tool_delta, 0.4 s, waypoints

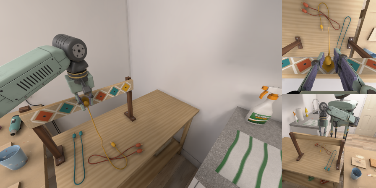R -252 284 390, -13 98 15, -76 0 -65, 28. Base. Camera 1360, 0 51 86, 100 0 0

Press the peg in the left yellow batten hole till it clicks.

R506516497500500500500 B500500500
